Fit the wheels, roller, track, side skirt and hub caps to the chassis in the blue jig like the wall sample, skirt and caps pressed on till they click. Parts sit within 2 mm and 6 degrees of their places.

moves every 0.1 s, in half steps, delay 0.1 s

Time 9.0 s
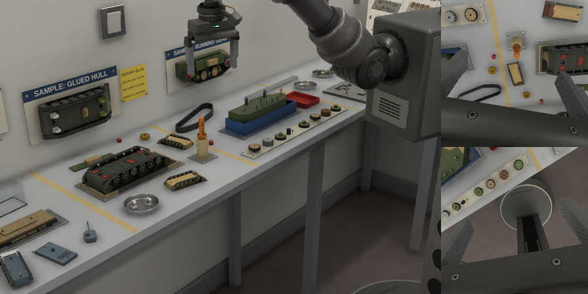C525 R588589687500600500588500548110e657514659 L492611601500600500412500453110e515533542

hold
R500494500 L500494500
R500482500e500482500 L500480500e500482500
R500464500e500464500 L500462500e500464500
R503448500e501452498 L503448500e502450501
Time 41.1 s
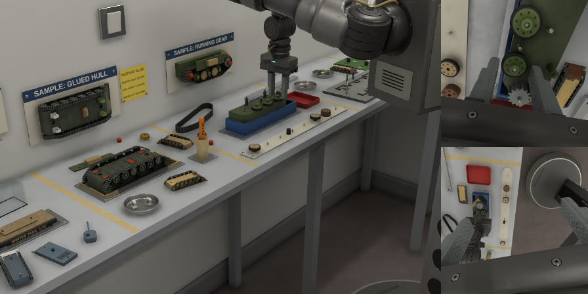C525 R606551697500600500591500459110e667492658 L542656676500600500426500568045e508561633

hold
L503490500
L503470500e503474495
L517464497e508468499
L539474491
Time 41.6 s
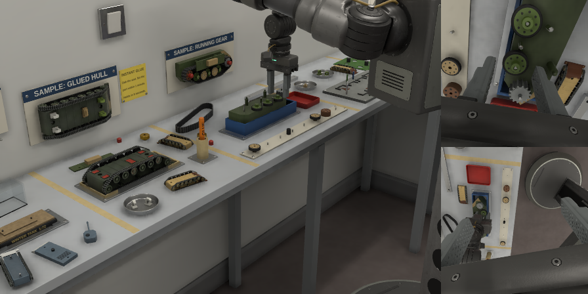C525 R606551697500600500591500459110e667492658 L542652676500600500426500568047e509557632

L566496483
L588512480
L595534477
L592554478
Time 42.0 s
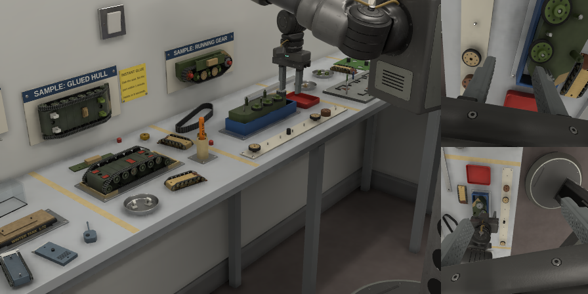C525 R606551697500600500591500459110e667492658 L553652674500600500426500568047e512557636

L577568481
L557572486e535552540
L534566490
L513552495
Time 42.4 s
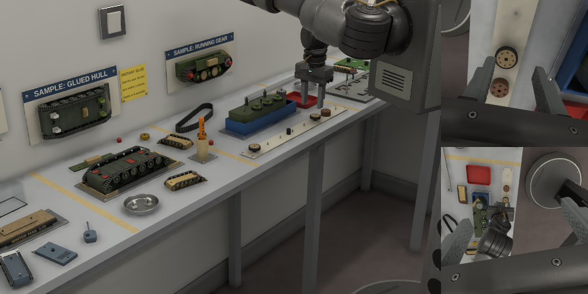C525 R606551697500600500591500459110e667492658 L569664670500600500426500568047e521567646

L504536498
L500518500
hold
hold
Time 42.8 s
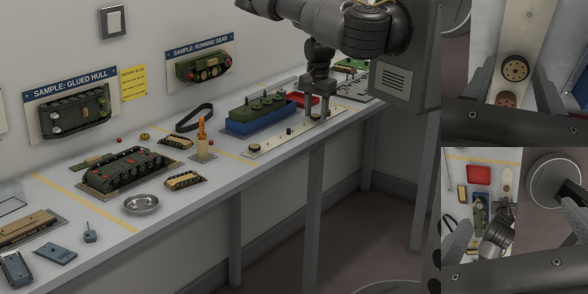C525 R606551697500600500591500460110e667492658 L571672669500600500426500568047e522573648

L500500500500500500482
hold
hold
hold
L500496500
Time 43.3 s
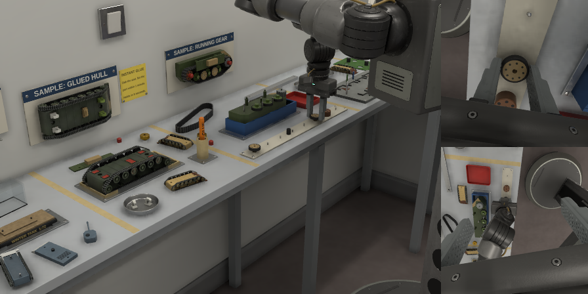C525 R606551697500600500591500459110e667492658 L571672669500600500426500568033e522573648

L500478500
L496458499500500500495
L474440501
L449432503
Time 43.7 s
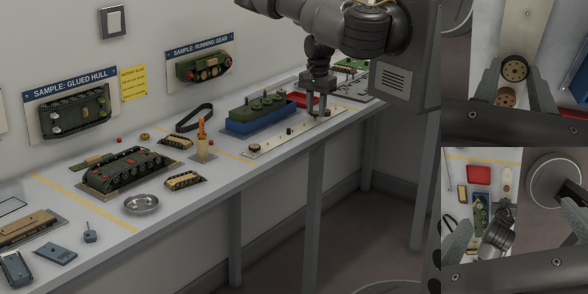C525 R606551697500600500591500459110e667492658 L570666669500600500427500568032e521568646

L428430505
L418432505e453444442
L414444507e456452441
L417456507
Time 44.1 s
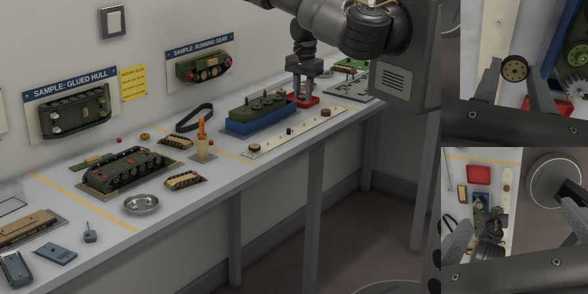C525 R606551697500600500591500459110e667492658 L558654670500600500426500568032e513560638

L419470506
L422480506
L443502504
L469520502
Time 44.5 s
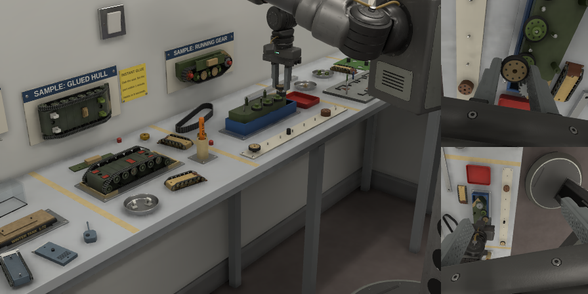C525 R606551697500600500591500459110e667493658 L542647671500600500427500568032e506555628

L489520502
L497510500
hold
hold
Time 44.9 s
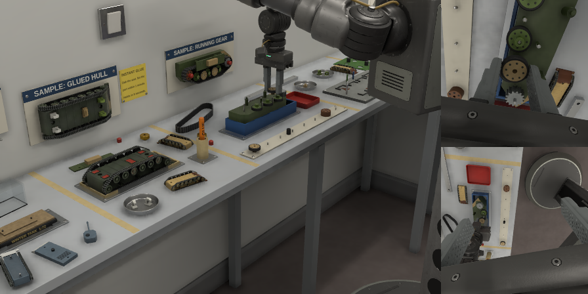C525 R606551697500600500591500459110e667493658 L537650672500600500427500568032e504557627

hold
L500504500
L502508501
L503514500
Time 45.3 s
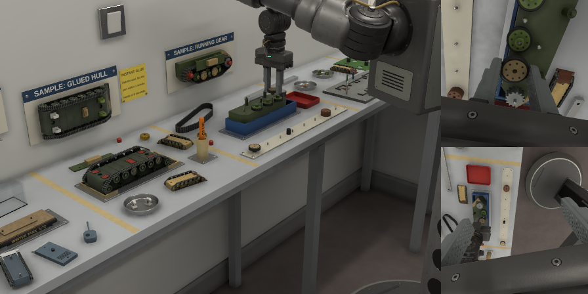C525 R606551697500600500591500459110e667493658 L537651672500600500426500568032e504557627

L501518498
L500524500
L500528500
L500522500
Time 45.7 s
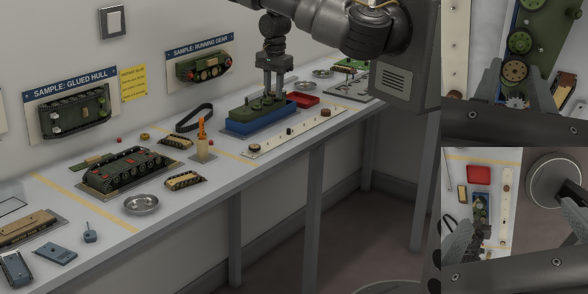C525 R606551697500600500591500459110e667493658 L538655672500600500426500568032e504561628

hold
hold
hold
hold
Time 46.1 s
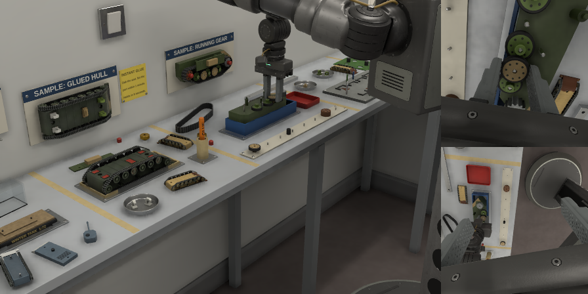C525 R606551697500600500591500459110e667493658 L537657672500600500426500568032e504562628

L500500500500500500514
hold
hold
hold
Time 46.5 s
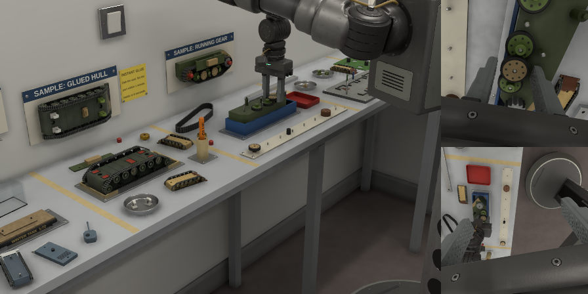C525 R606551697500600500591500459110e667493658 L537657672500600500426500568046e504562628

L503496500
L503478500
L506460502e507470497
L528462505e516468509
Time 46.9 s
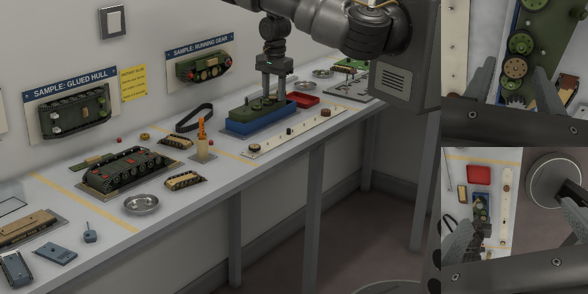C525 R606551697500600500591500459110e667493658 L538654672500600500426500568046e504561628

L553478511e529480528
L584496516e544494549
L603508522
L611520523
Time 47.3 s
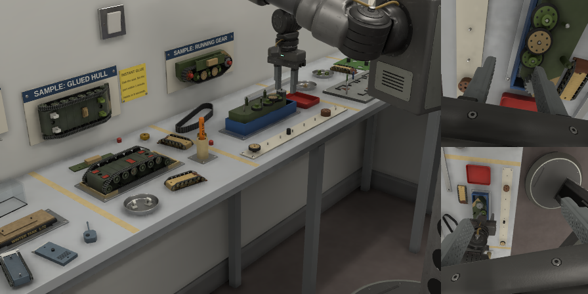C525 R606551697500600500591500459110e667493658 L553651675500600500426500568046e513557636

L613530521
L606544520
L596556517e572542561
L576564515e563548550
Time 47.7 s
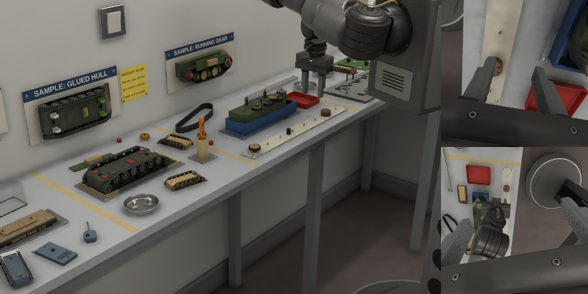C525 R606551697500600500591500459110e667493658 L572658678500600499426500568046e524562647

L553564511e546548535
L530558507
L510546503
L500526500
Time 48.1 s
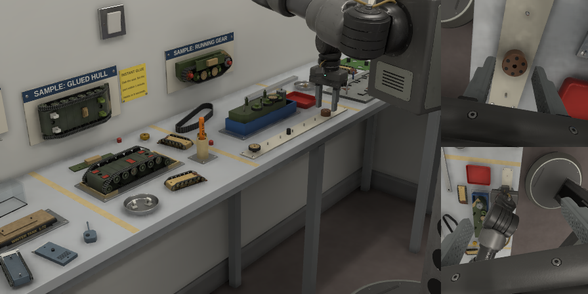C525 R606551697500600500591500459110e667493658 L581671681500600499426500568046e534573655

hold
L500500500
hold
hold
L500500500502500501481
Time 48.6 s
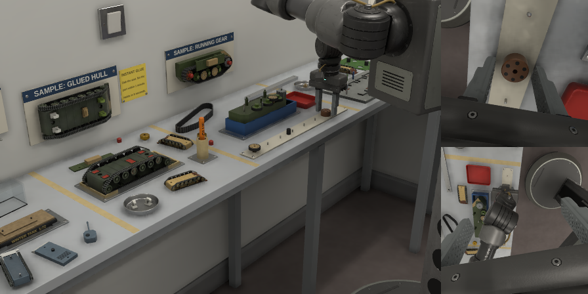C525 R606551697500600500591500459110e667493658 L581672680500600500426500568046e534574655

hold
L500500500500500500500
hold
hold
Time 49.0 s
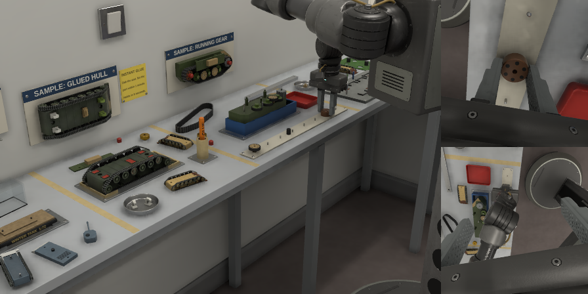C525 R606551697500600500591500459110e667493658 L581672680500600500426500568031e534574655

hold
L498488499500500500495
L498470499
L487454493
L464450484
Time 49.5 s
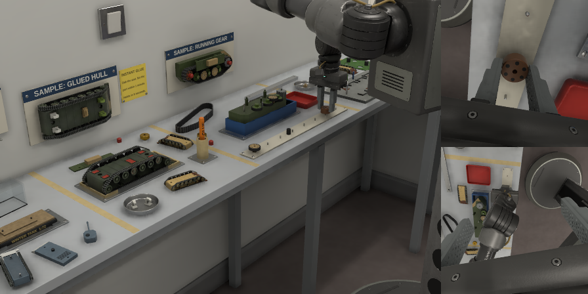C525 R606551697500600500591500459110e667493658 L581668680500600500426500568030e534572655

L438450473
L417452465e429454444
L404452459
L400454458
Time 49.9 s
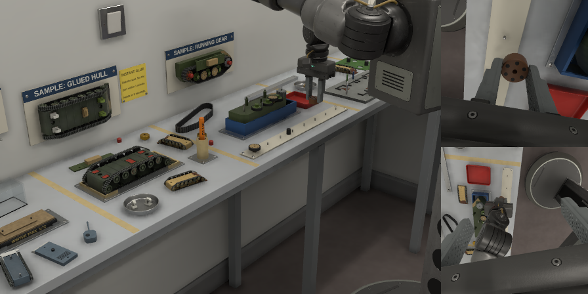C525 R606551697500600500591500460110e667493658 L568659675500600500426500568030e523564647

L400458458
L400464458
L398470457e435474412
L394476456
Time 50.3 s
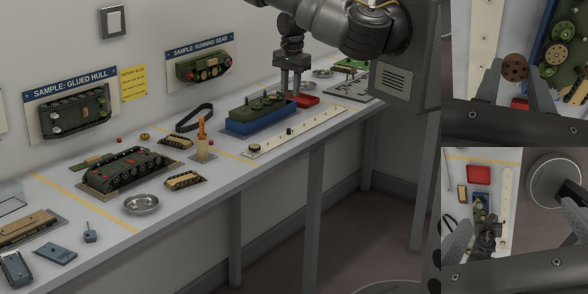C525 R606551697500600500591500459110e667493658 L548651666500600500426500568030e508558631

L394478456
L395478457
L400480458
L409484462
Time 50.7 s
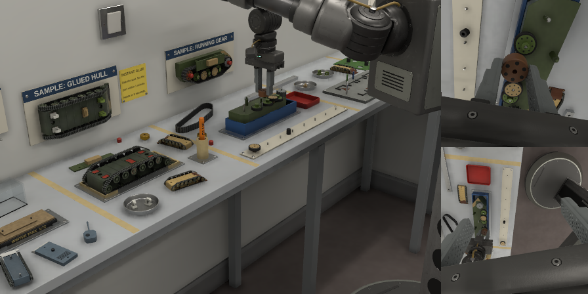C525 R606551697500600500591500460110e667493658 L524645657500600500426500568030e494555608

L434500472e478500448
L462516485
L485522494
L496516499
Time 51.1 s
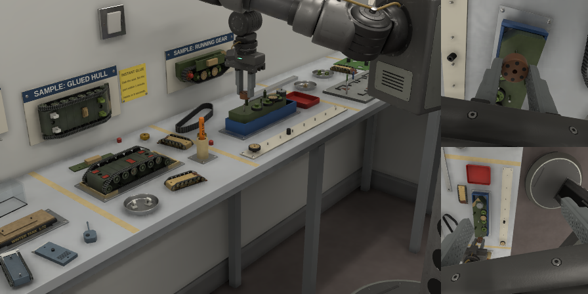C525 R606551696500600500591500460110e667493658 L515647653500600500426500568030e491555601

hold
hold
hold
L502502501
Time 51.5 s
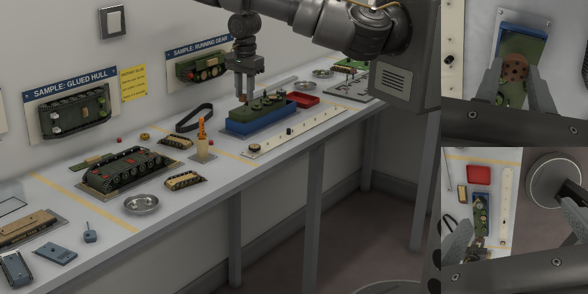C525 R606551697500600500591500459110e667493658 L514648653500600500426500568030e491557601

L502508501
L502514501
L500518500
L500524500
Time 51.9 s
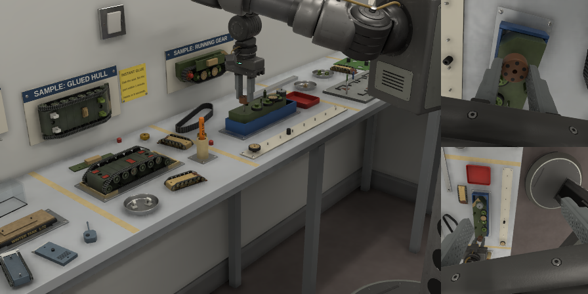C525 R606551697500600500591500459110e667493658 L515651653500600500426500568030e491558602

L500526500
L501528498
L500526500
L500518500
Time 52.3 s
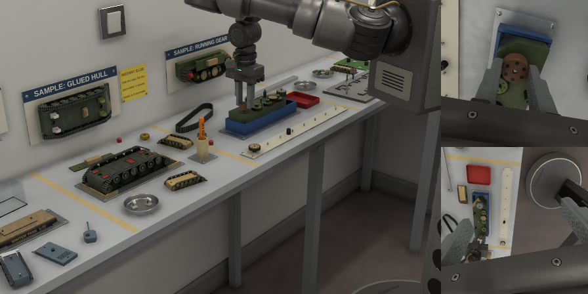C525 R606551697500600500591500459110e667493658 L515655653500600500426500568030e490561603

hold
hold
hold
L501498498500500500516
hold
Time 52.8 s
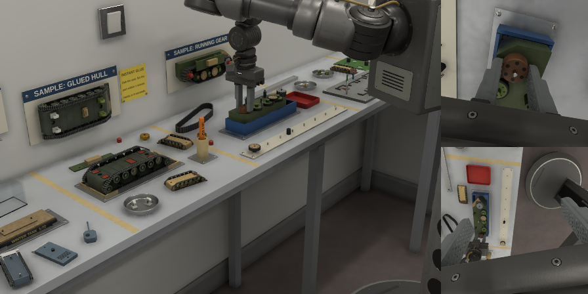C525 R606551697500600500591500459110e667493658 L515657653500600500426500568030e490562603

hold
L500500500
L500490500
L500470500
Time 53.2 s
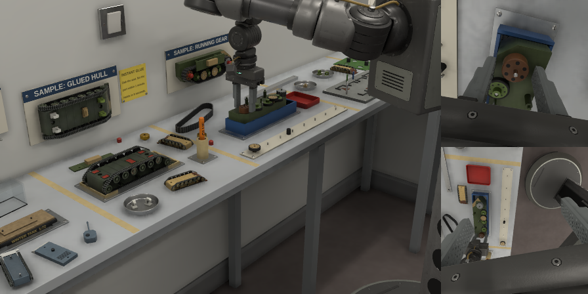C525 R606551697500600500591500459110e667493658 L515657653500600500426500568046e490562603

L503460490
L507468470
L509484443e488488452
L511500417e480498432
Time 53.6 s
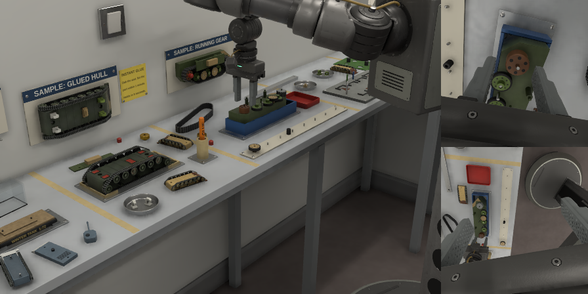C525 R606551697500600500591500459110e667493658 L515651650500600500427500568046e490559600

L512516401e477512422
L513530396e479526423
L515544400e481536430
L516554406e483544434
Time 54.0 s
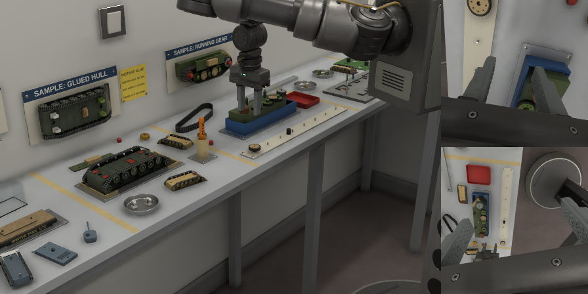C525 R606551697500600500591500460110e667492658 L517653632500600500426499568046e486561586

L513560420e487544446
L510562438
L506556465
L503548482
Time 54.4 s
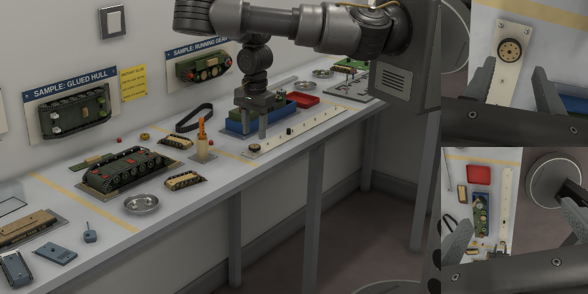C525 R606551696500600500591500459110e667492658 L520665616500600500426500568046e484570575

L500534497
hold
hold
hold
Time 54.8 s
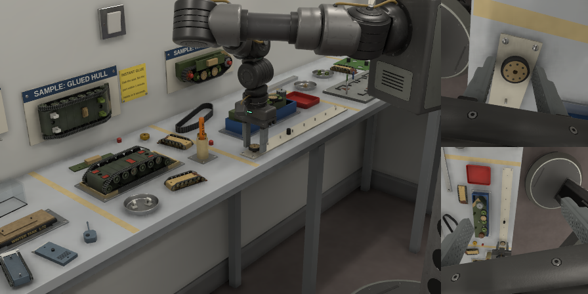C525 R606551697500600500591500459110e667492658 L520672614500600500426500568046e483575575

hold
hold
L500500500500500500483
hold
hold
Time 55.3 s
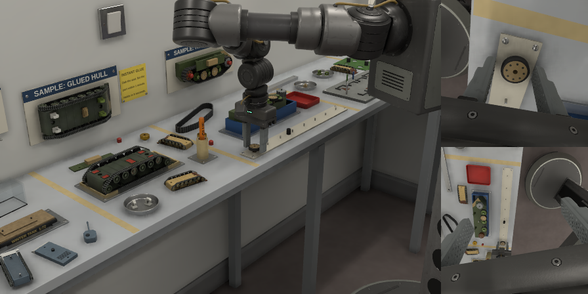C525 R606551697500600500591500459110e667492658 L520672614500600500426500568046e483575575

hold
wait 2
L500490500500500500495
L502470501
L504452515
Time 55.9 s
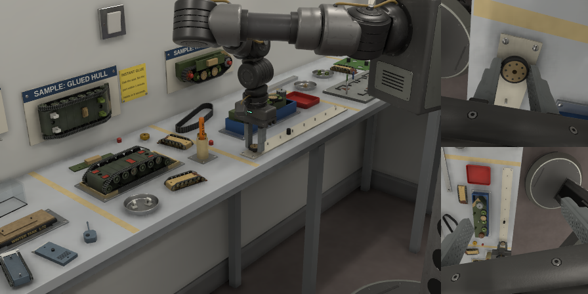C525 R606551697500600500591500459110e667493658 L520671614500600500426500568032e483573574

L508442540
L512442565
L516442588
L518446599e522444587
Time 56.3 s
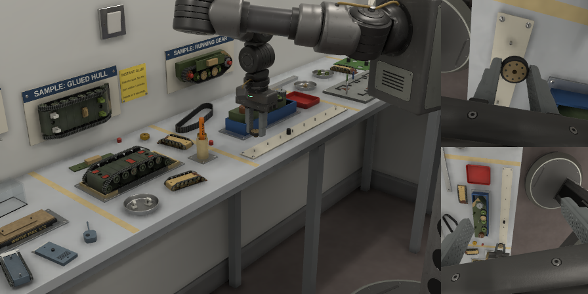C525 R606551696500600500591500459110e667492658 L522660623500600500426500568032e485565584

L519448604
L519454607
L521464608
L520474606
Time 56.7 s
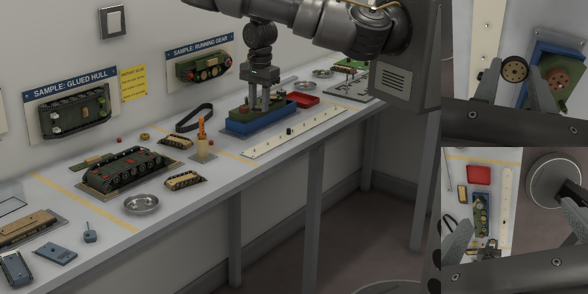C525 R606551697500600500591500459110e667492658 L525651641500600500426500568032e490558598

L517484596
L513498571
L507516542
L503522517e506508516
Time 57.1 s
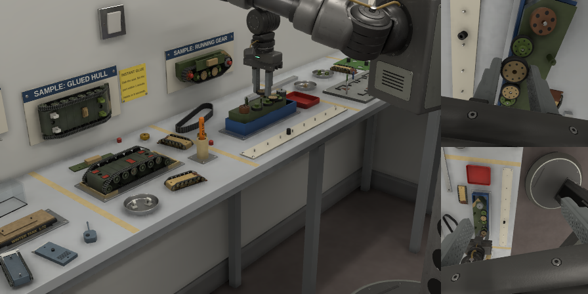C525 R606551697500600500591500459110e667492658 L529648661500600499426500568032e497556615

L499516504
hold
hold
hold
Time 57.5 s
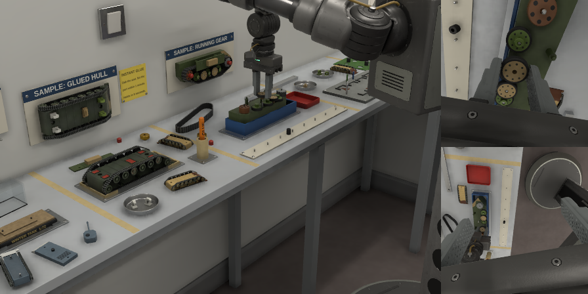C525 R606551697500600500591500460110e667493658 L528650662500600500426500568032e498557616

L500504500
L500508500
L501514498
L501518498
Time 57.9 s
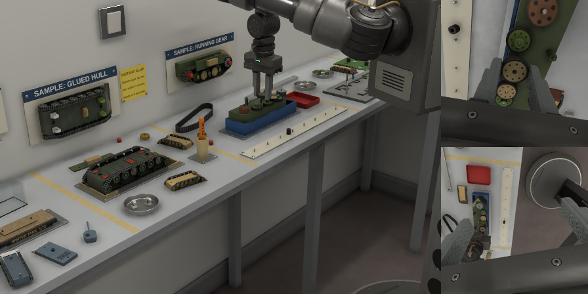C525 R606551697500600500591500459110e667493658 L529651662500600500426500568032e497558616

L500524500
L500528500
L500520500
hold
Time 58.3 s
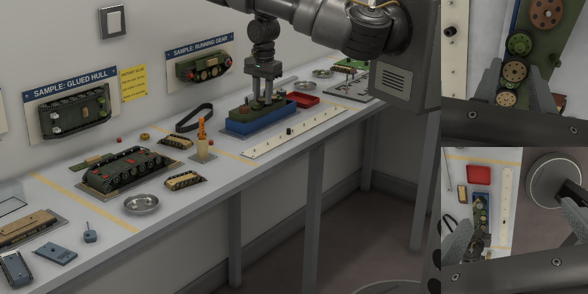C525 R606551697500600500591500459110e667493658 L529656662500600500426500568032e497560617

hold
hold
L500500500500500500512
L500500500
hold
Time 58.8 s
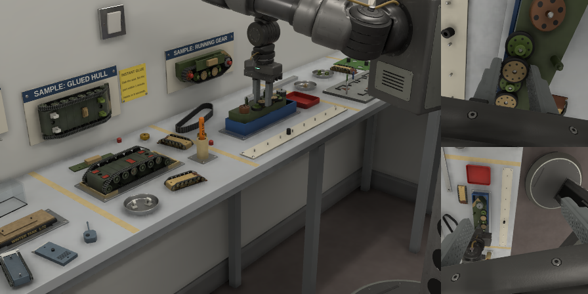C525 R606551697500600500591500459110e667493658 L529657662500600500426500568032e497561617

hold
L501490498500504500500
L501474498500510500500
L506464495500526500500
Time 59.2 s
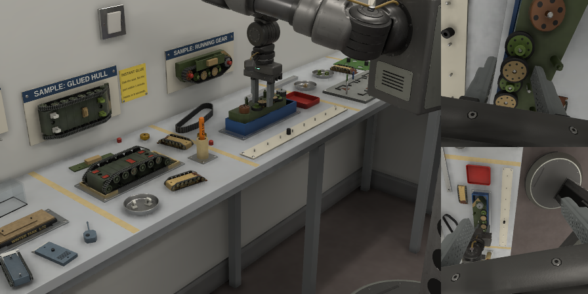C525 R606551697500600500591500459110e667493658 L529656662500600500427500568044e497561617

L515468486500544500500
L525482476500558500500e503478495
L531496471500562500500e502484497
L532506469500564500500
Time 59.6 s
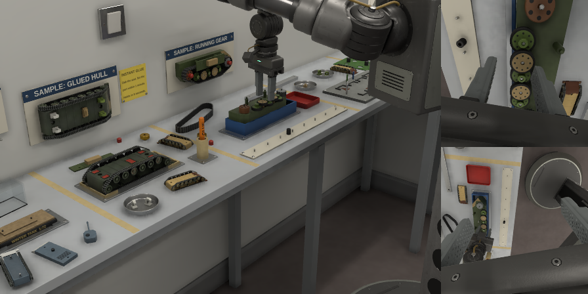C525 R606551697500600500591500460110e667492658 L531650659500600500447500585044e497556615

L533512467500564500500
L531518471500564500500
L530524472500564500500
L527530473498564499500
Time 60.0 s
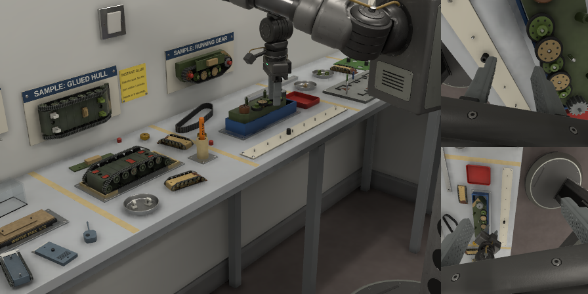C525 R606551697500600500591500459110e667493658 L538653653500600501489499599044e498556616

L525534476500564500500e504518515
L522536479500564500500
L521536481500562500500
L520536480500560500500
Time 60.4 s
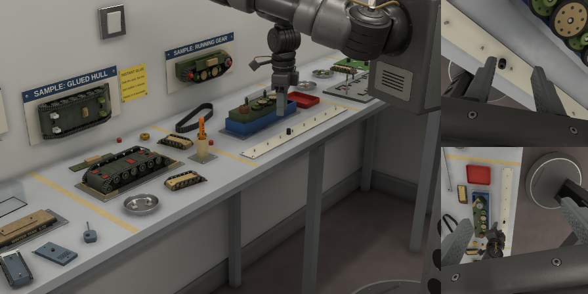C525 R606551697500600500591500460110e667493658 L543660648500600500538500592044e498562620

L520534480500556500500
L515524486500542500500
L507512493500522500500
hold
